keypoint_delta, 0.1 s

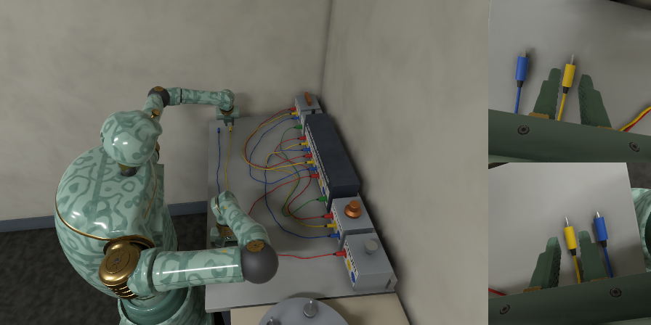R -107 938 525, 1 92 -39, -100 0 -4, 23. L -139 939 1301, -1 92 38, 100 0 3, 23. Base. Camera 989, -5 68 73, 100 7 0

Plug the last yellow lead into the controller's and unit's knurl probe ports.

R500506500 L500506500 B500500500
